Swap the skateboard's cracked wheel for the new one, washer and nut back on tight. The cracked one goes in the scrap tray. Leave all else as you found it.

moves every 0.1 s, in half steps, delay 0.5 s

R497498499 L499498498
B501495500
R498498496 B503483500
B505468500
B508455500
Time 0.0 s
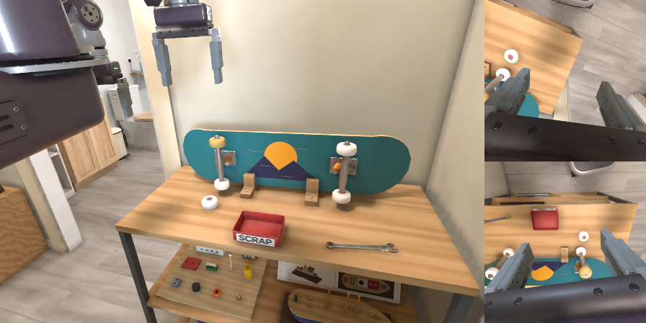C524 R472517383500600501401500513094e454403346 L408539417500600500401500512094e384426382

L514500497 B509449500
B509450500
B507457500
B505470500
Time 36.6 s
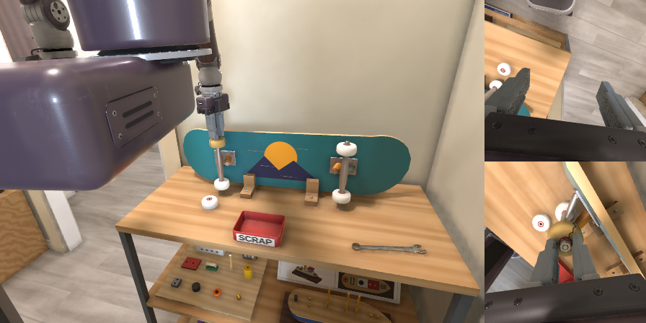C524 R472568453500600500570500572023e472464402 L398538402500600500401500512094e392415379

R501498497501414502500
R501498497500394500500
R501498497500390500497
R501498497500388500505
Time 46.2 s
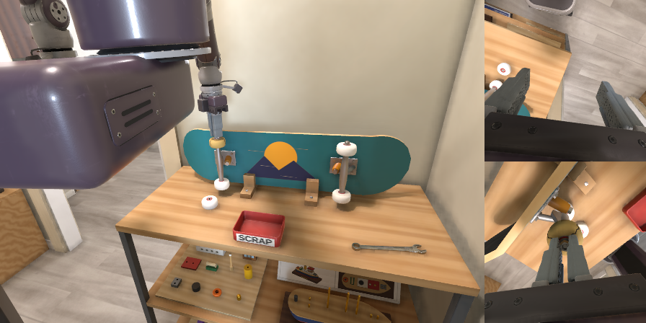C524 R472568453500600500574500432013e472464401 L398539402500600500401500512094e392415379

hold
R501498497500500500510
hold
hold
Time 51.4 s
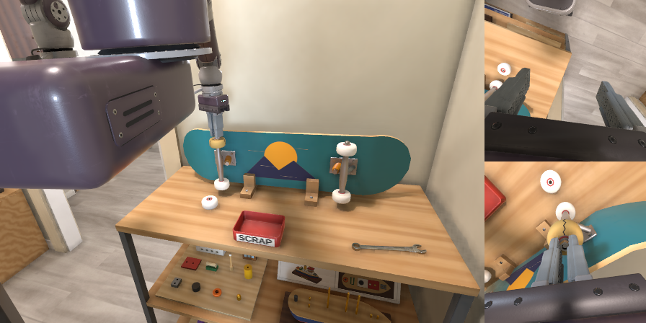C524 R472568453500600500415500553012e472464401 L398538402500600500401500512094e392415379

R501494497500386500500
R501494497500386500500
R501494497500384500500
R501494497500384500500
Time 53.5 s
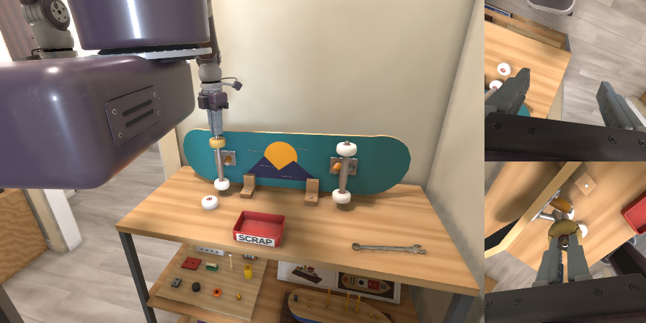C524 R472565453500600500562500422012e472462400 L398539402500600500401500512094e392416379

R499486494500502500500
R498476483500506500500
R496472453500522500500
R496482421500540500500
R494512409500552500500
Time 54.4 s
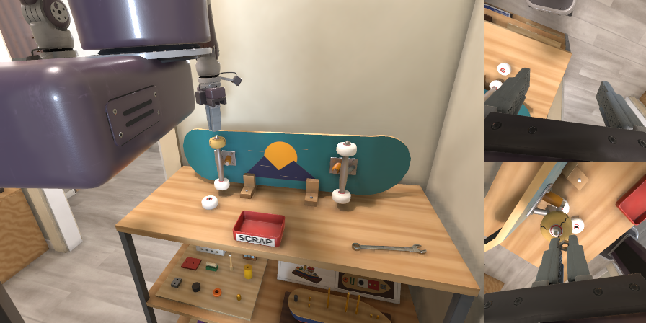C524 R471561444500600501549501413012e472452397 L398539402500600500401500512094e392416379

R497598459500544500500
R498600461502542499500e496576522 Le499500498
R497600463502540499500
R496602462502540499500
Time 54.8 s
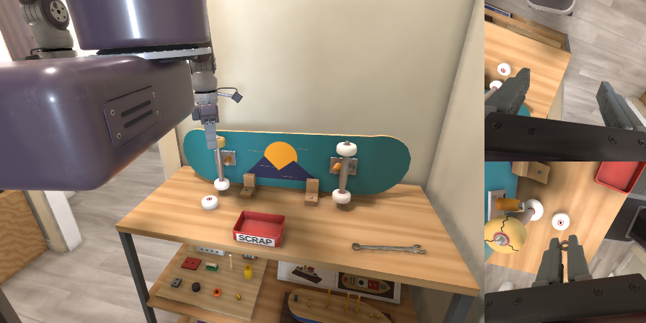C524 R470575429500600499513499401012e471456396 L398538402500600500401500512094e392416379

R498600465503538501500
R500594469503534501500
R500582473502530499500
R498562483502518499500
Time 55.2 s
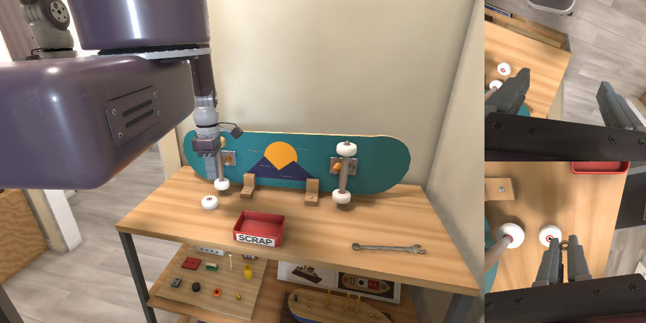C524 R470596421500600499482499402012e470473399 L398538402500600500401500512094e392416379

R499542494
R499524498
R499512498
R500504500
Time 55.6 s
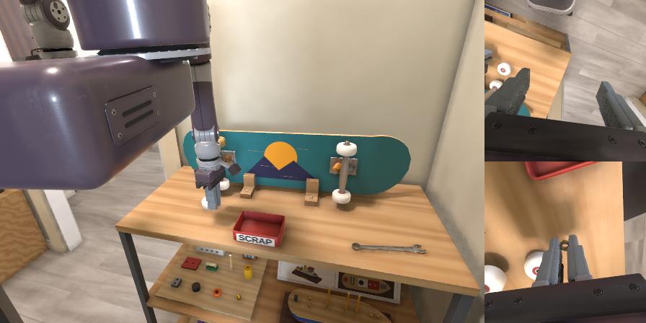C524 R469616415500600499457499410012e470491398 L398538402500600500401500512094e392416379

R502500499500502500500
hold
hold
R499498498
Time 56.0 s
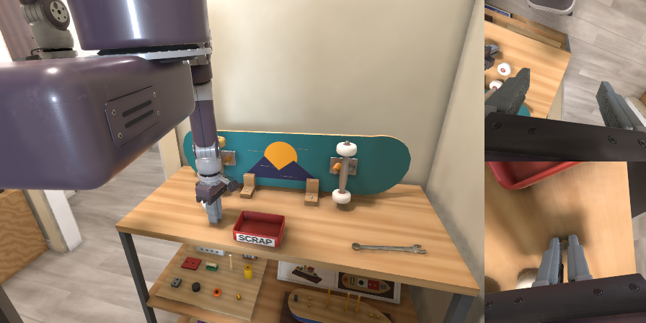C524 R469623414500600499455499411012e470498396 L398538402500600500401500512094e392416379

R499496498500500500510
hold
hold
hold
R499484498
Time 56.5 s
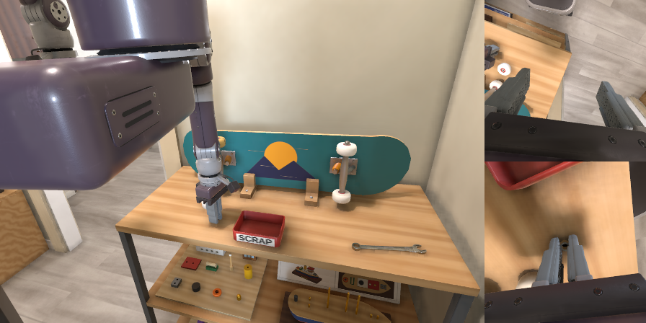C524 R469623414500600499454499411012e470498396 L398538402500600500401500512094e392416379

R500464500500502500500
R501432511502514499500
R502410521500530500500
R503394532500540500500
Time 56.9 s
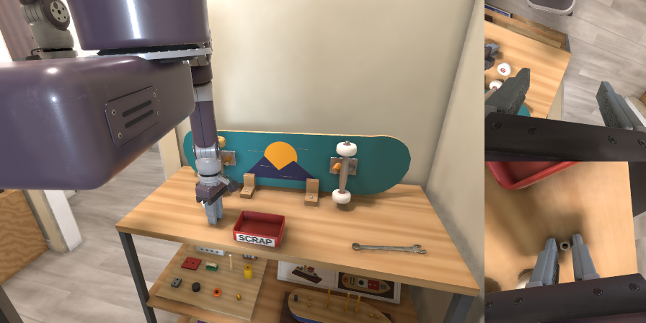C524 R469623414500600499454499411022e470498396 L398538402500600500401500512094e392416379

R502390535500546500503
R503388537498548501500
R503388537497548499500
R503390541497550499500
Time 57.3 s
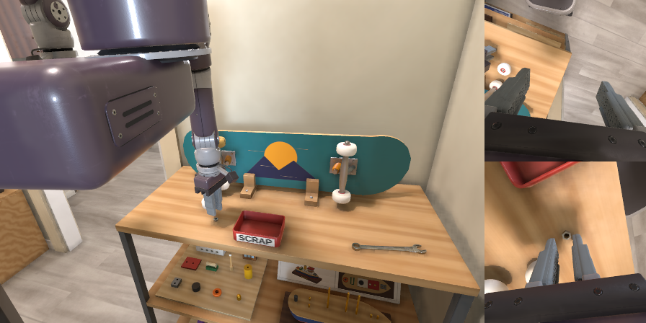C524 R469610417500600500445500416022e470486398 L398539402500600500401500512094e392416379

R502392548499554498500
R504400561500560500500
R505412572498564501503
R506436587498566501500
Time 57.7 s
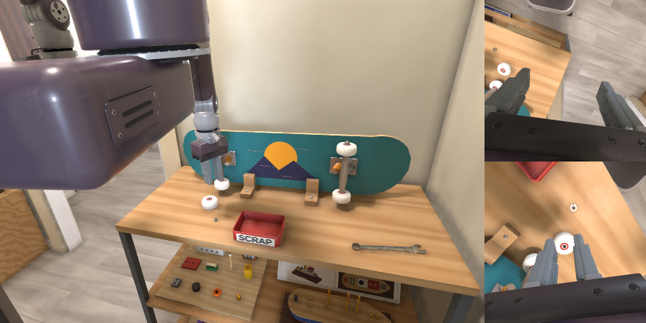C524 R470587424500600500421500439025e471465399 L398539402500600500401500512094e392416379

R507460593499564498500
R505484576499548498500
R503498550500530500500
R502502521503514501500
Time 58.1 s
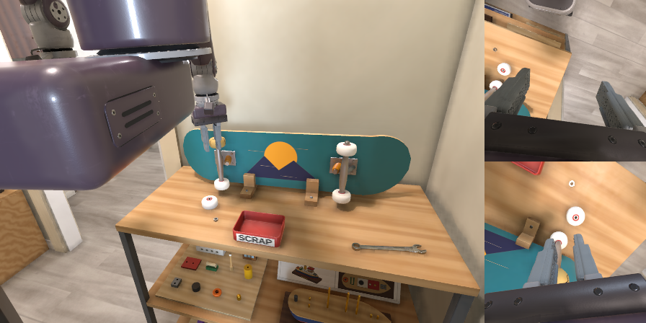C524 R471567436500600500403500477027e472452397 L398538402500600500401500512094e392416379

hold
hold
R499498498500500500500
hold
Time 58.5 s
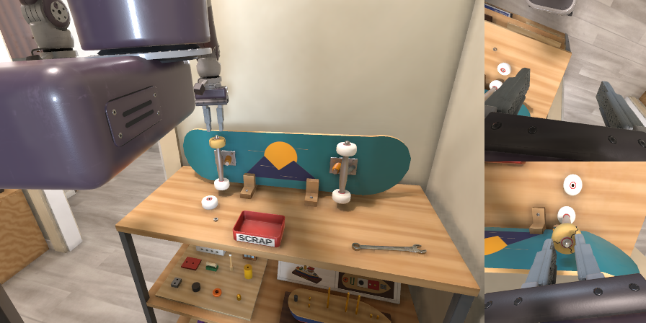C524 R472562452500600499401500511028e473459401 L398539402500600500401500512094e392416379

hold
hold
hold
R501510497502500499495
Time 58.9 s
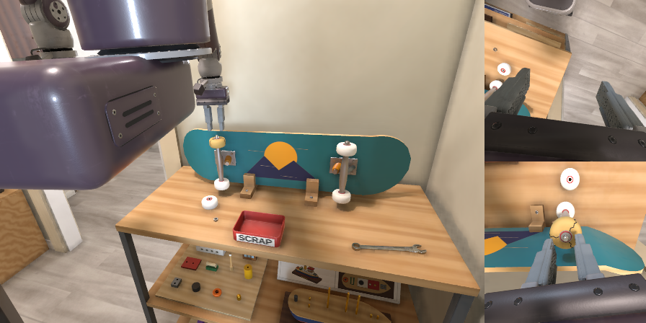C524 R472562453499600500401500514028e473459401 L398538401500600500401500512094e392416378

R499524498500500500494
R499530498500500500500
R499528498
R501520497
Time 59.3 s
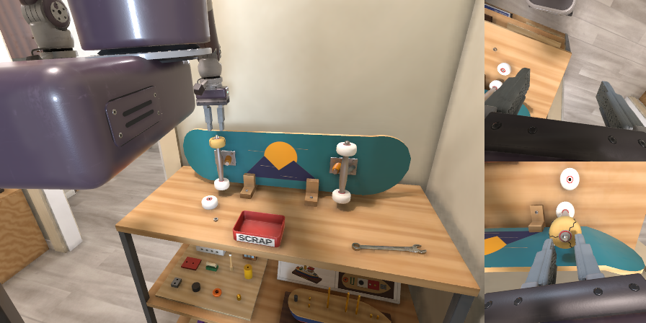C524 R472563453499600500401500514028e473459401 L398539402500600500401500512094e392416379

R501512497
hold
hold
hold
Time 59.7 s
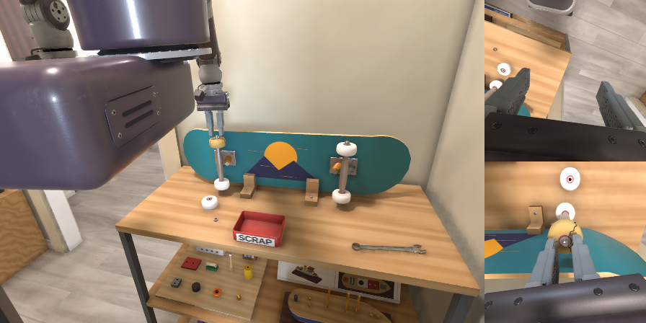C524 R472568453500600500401500514022e473464402 L398538402500600500401500512094e392416379

hold
hold
R500500496500500500491
hold
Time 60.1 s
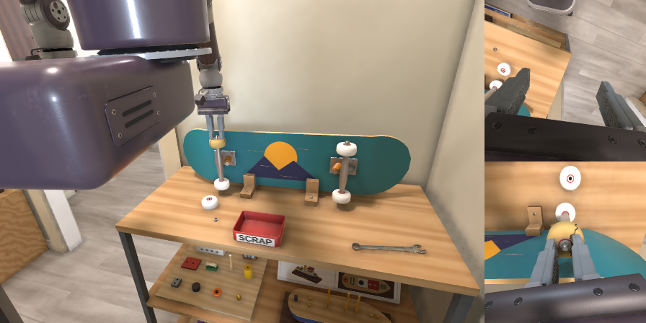C524 R472570453500600500401500514023e473465402 L398538402500600500401500512094e392416379

hold
R498498496500500500497
hold
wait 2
R501498497500500500495
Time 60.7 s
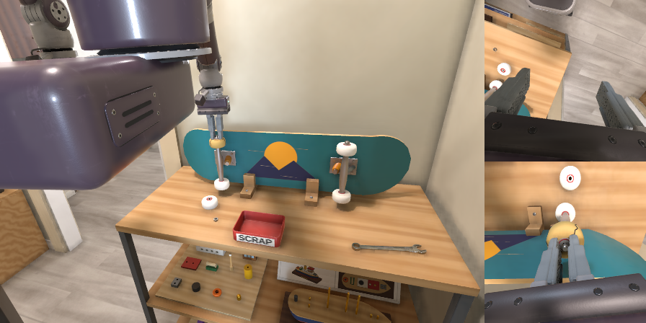C524 R472570453500600500401500514015e473465402 L398538402500600500401500512094e392416379

hold
hold
hold
R501490497
R501482497
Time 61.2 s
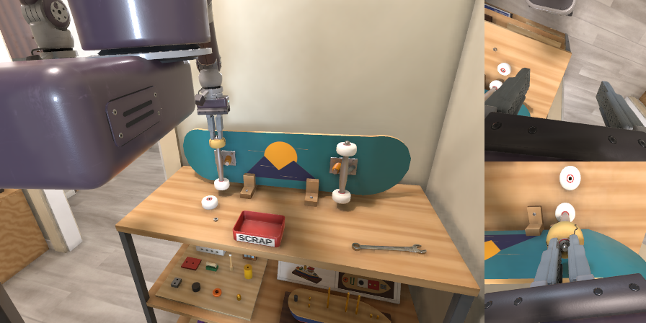C524 R472570453500600500401500514014e472465402 L398538402500600500401500512094e392416378

R499476498
R499476494
R503474480
R509474461
R516478431498498501500
R521492406497496499500
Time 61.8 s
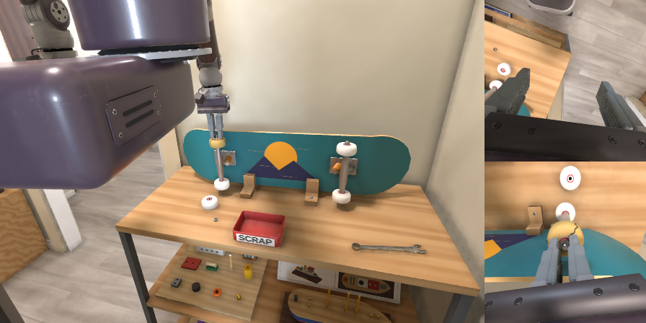C524 R472568453500600500401500514014e473463401 L398539402500600500401500512094e392416378

R521526404497496499500
R518564417498496501500
R513592442500496500500
R509606460500496500500
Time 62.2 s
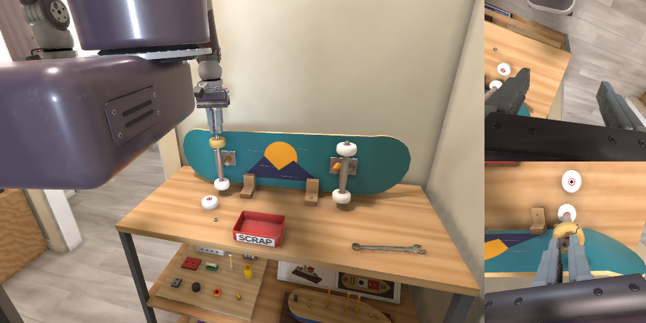C524 R473563448500600501401500514014e474453398 L398539402500600500401500512094e392416379

R506610472500496500500
R504612478
R503612480502498499500
R503610480504496498500
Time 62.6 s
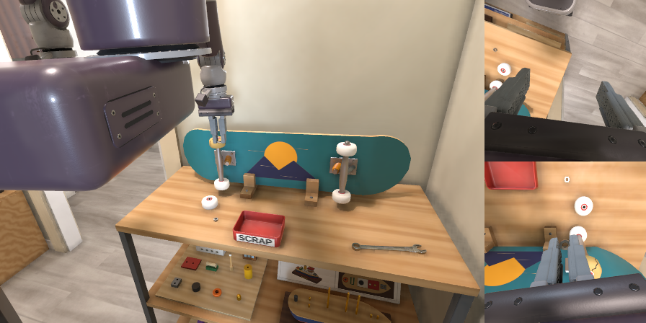C524 R477571430499600500401500511014e476455397 L398538401500600500401500512094e392416379

R503606485
R503598487503498501500
R502578490
R500554496
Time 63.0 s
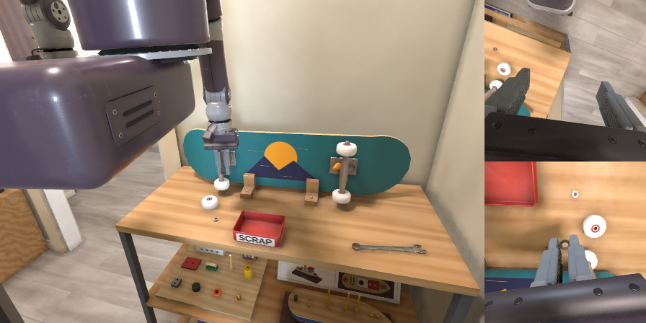C524 R478595425500600499400500508014e477476399 L398538402500600500401500512094e392416379

R499532498
R500516500502498499500
R500506500
hold
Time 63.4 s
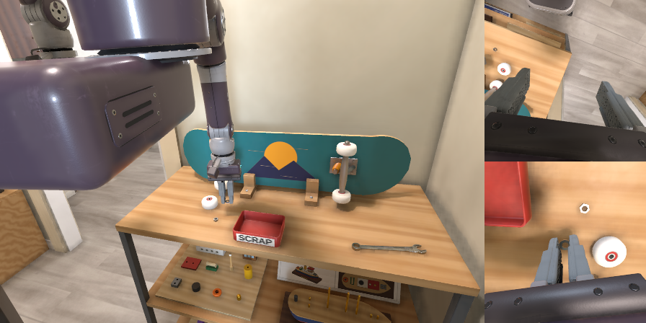C524 R479616422500600499400500506014e478496397 L398538402500600500401500512094e392416379

hold
hold
R499496498500500500510
R499496498500500500508
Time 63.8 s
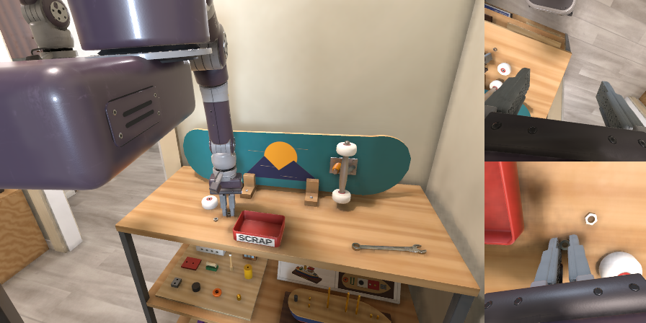C524 R479623422500600500400500506014e478501396 L398538402500600500401500512094e392416379

hold
hold
hold
hold
R501484497
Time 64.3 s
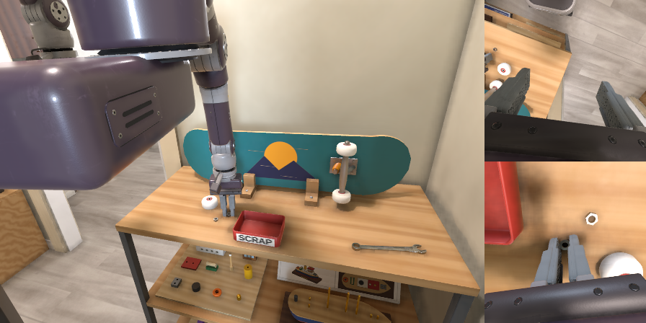C524 R479623422500600500400500506024e478501396 L398538402500600500401500512094e392416379

R500466500500502500507
R498438510
R495414516500502500509
R494398523500502500500
R493392526500502500508
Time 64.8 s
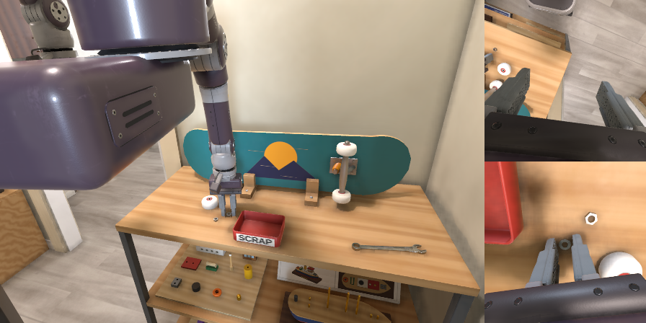C524 R479622421500600500400500506022e478500396 L398539402500600500401500512094e392416379

R494390528498502501500
R492390529498504501509
R491392531
R491392536497504499508
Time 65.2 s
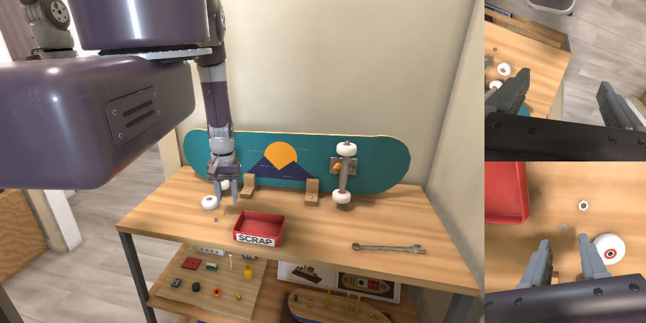C524 R478606425500600501400500507038e477484399 L398539402500600500401500512094e392416379

R490396546
R486406556500504500505
R483428572500504500500
R482452579498504501500
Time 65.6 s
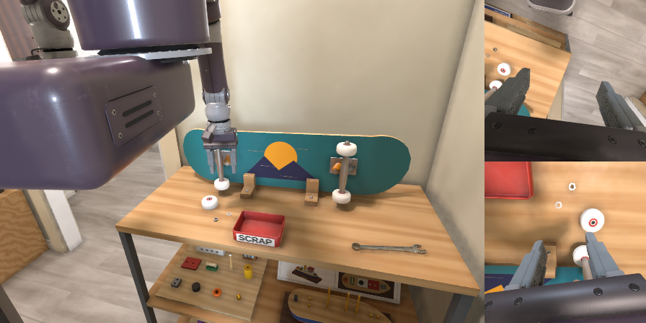C524 R477584431500600501400500509055e476464399 L398539402500600500401500512094e392416379

R484478565498504501500
R489496544
R495502521
R497500504502500499500
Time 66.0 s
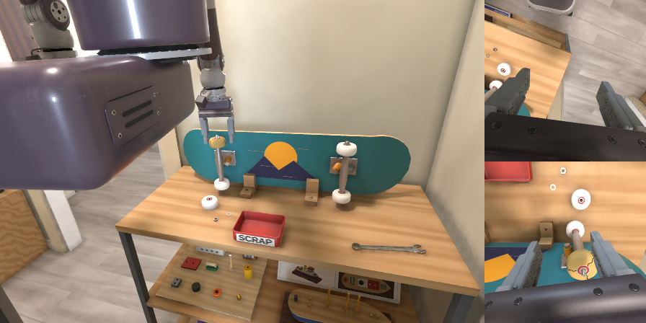C524 R474565442500600501401500512068e474454398 L398538402500600500401500512094e392416379

hold
hold
R502510499
R502524499
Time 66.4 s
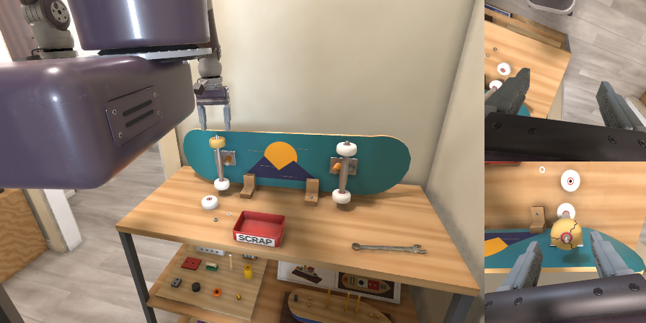C524 R472563453500600499401500514068e473460401 L398539402500600500401500512094e392416379

R502540499
R499546498
R499542498
R499530498
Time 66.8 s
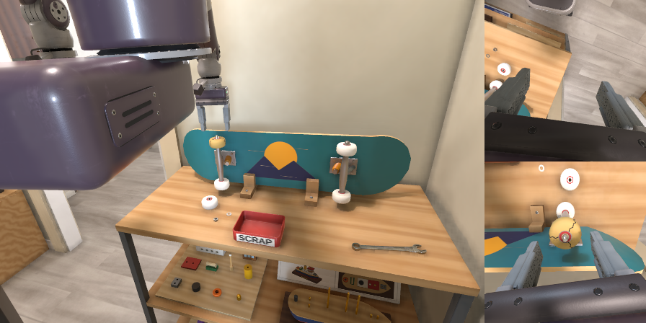C524 R472563453500600500401500514068e472460401 L398538402500600500401500512094e392416379

R501516497
hold
hold
R501498497500500500460
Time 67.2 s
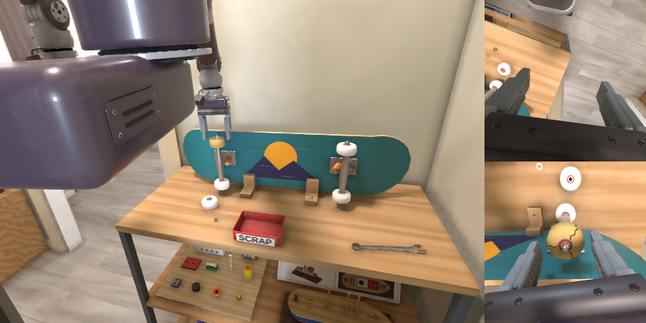C524 R472572453500600500401500514068e472468402 L398538402500600500401500512094e392416379

R499498498500500500460
R499498498500500500460
R499498498500500500490
R501498497500500500490
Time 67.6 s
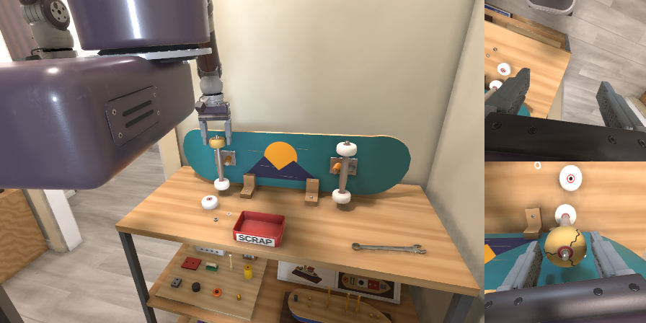C524 R472575453500600500401500514068e473470402 L398538402500600500401500512094e392416379

R501498497500500500490
hold
hold
hold
hold
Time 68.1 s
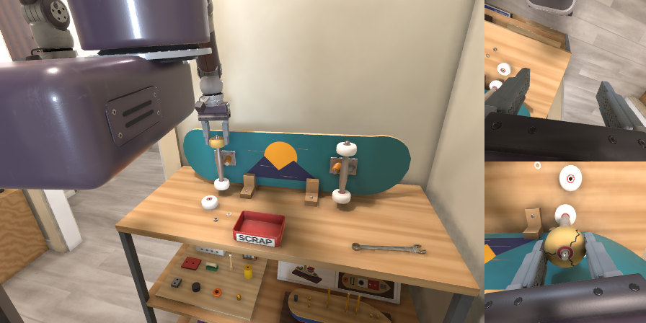C524 R472575453500600500401500514052e472470402 L398538402500600500401500512094e392416379

R500486496
R501472497
R499458498
R499450498
R500448496
R505452488
R520470460500502500500
R537490432500504500500
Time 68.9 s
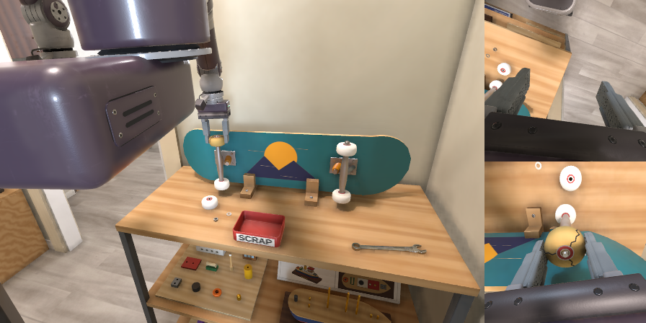C524 R472571453500600500401500514052e473466401 L398539402500600500401500512094e392416379

R547504413500504500500
R550514405498504501500
R547530408498506501500
R546546414499506498500
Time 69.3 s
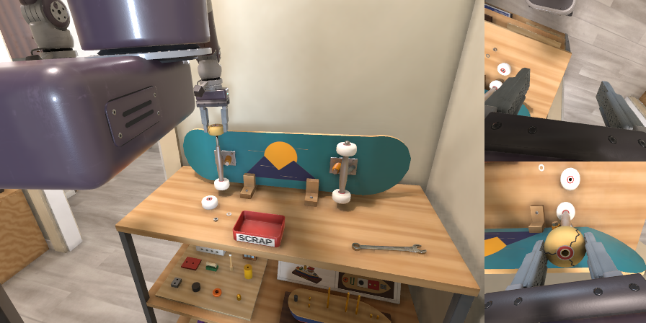C524 R473562452500600500401500514052e474456399 L398539402500600500401500512094e392416379

R542560420499506498500
R538568425500508500500
R537572427500508500500
R536574430500506500500
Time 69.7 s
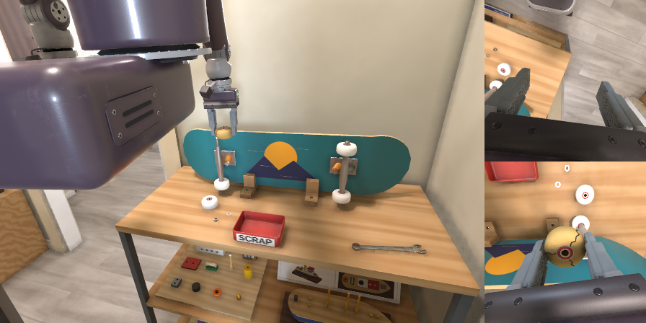C524 R482564434499600500402499517052e480449395 L398538402500600500401500512094e392416379

R534578431499506498500
R532580434499506498500e540568504 Le500500500
R530576440502508499500e541568501
R526570446502506499500e539566498 Le500500504
